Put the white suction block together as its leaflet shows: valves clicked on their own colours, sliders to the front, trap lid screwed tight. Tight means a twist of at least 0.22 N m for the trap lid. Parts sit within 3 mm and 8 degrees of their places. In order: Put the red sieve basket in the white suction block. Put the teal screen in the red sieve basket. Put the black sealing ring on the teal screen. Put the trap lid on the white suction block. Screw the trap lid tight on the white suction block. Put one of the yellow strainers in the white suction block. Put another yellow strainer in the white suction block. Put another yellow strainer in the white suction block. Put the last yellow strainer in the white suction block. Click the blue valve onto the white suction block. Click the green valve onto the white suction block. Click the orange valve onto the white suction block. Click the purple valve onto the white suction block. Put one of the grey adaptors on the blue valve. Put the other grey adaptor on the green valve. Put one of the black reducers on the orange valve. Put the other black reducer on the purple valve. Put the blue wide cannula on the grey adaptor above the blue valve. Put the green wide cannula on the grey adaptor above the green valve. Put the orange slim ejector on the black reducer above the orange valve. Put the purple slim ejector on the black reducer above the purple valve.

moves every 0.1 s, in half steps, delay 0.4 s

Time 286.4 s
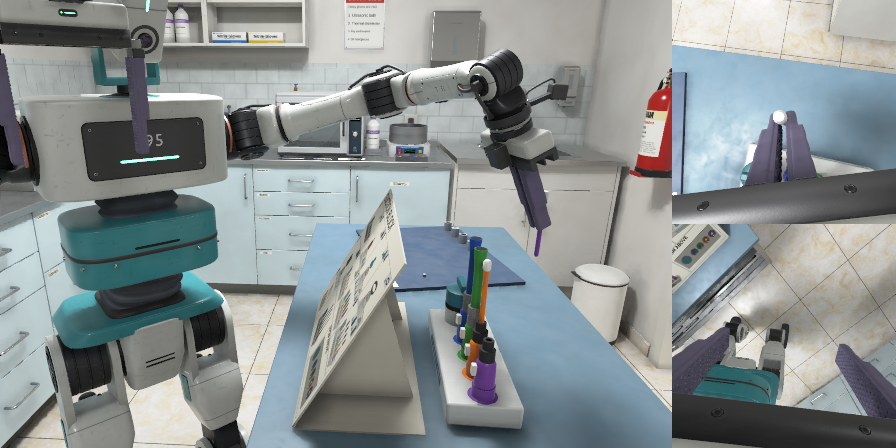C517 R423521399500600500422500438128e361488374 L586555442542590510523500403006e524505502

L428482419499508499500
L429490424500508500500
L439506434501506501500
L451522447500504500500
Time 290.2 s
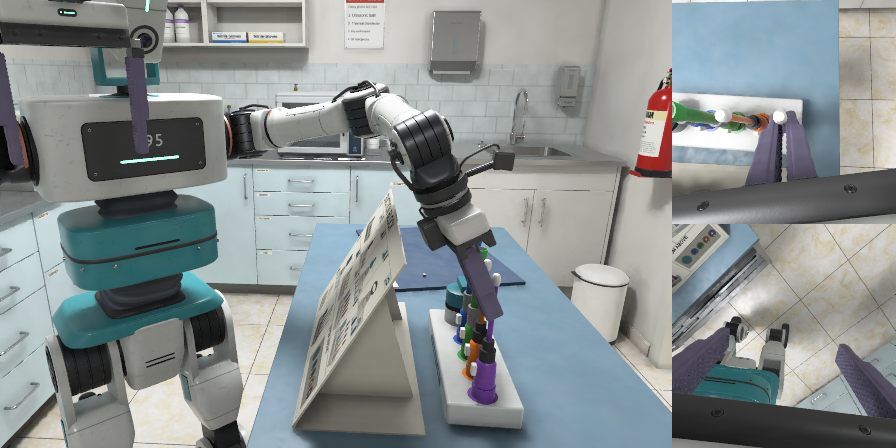C517 R422521399500600500422500438128e361488374 L556576404543590505511500401006e515511475

L500504500501500501530
hold
hold
hold
hold
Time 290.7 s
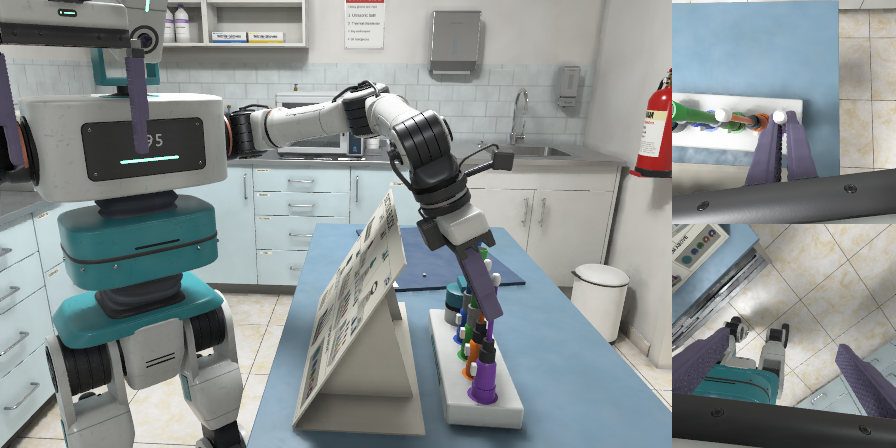C517 R423521399500600500422500438128e361488374 L556576404543590505511500401027e515512475

hold
L490476498
L477450499
L463426501
L453414508
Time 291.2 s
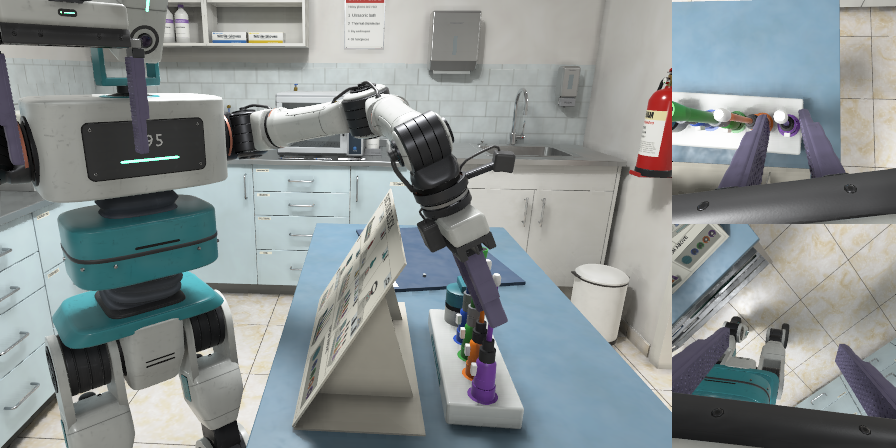C517 R423521399500600500422500438128e361488374 L556576404543590505511500401036e515512475

L448414523
L449424536
L459444538
L472464531
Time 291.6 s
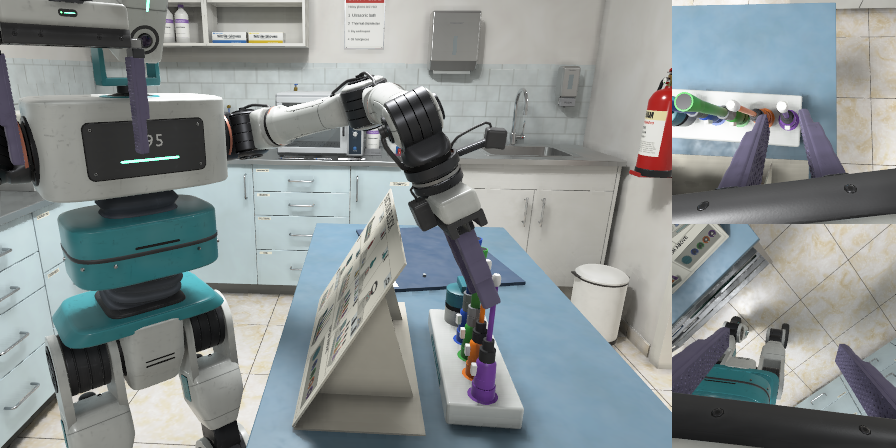C517 R423521399500600500422500438128e361488374 L550564404543590505511500401036e513504476

L487484518
hold
hold
L500500500500500500500
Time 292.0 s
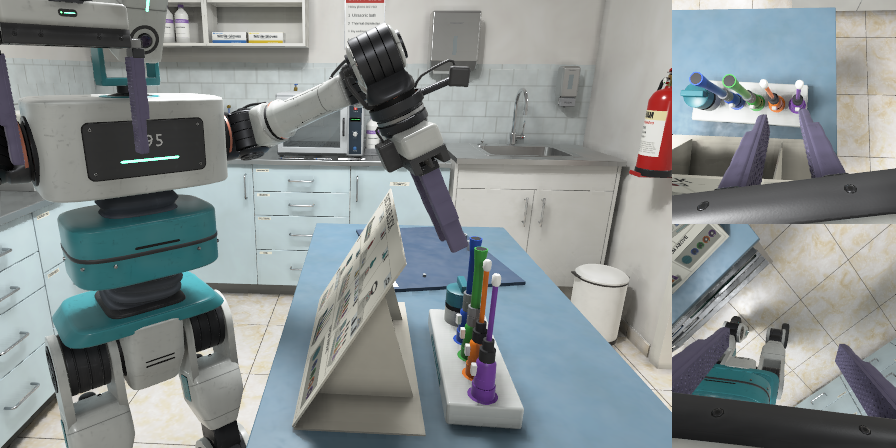C517 R422521399500600500422500438128e361488374 L540549411543590504511500401036e514497483

hold
L500500500
hold
hold
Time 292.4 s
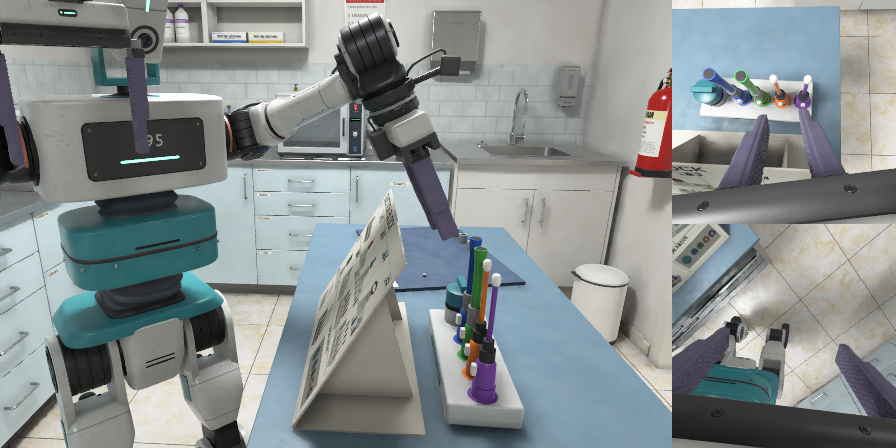C517 R423521399500600500422500438128e361488374 L539548412543590505511500401036e515496483

hold
hold
hold
hold
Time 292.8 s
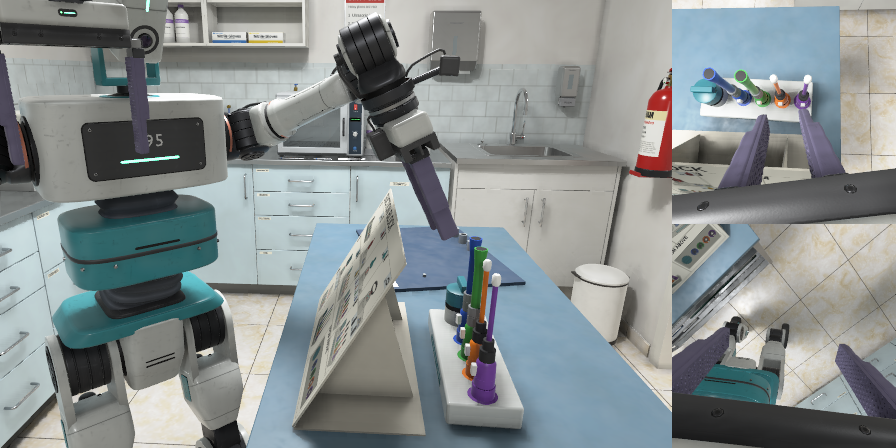C517 R423521399500600500422500438128e361488374 L539548412543590505511500401036e515496484

hold
hold
hold
hold
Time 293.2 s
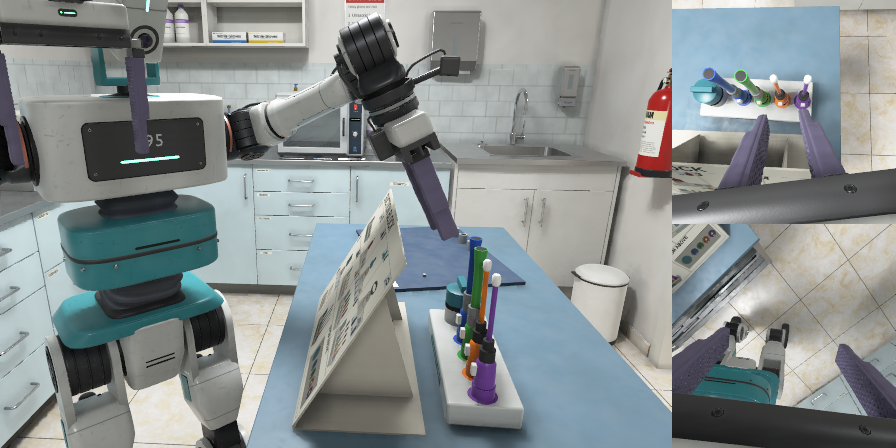C517 R423521399500600500422500438128e361488374 L539548412543590505511500401036e515496483

done
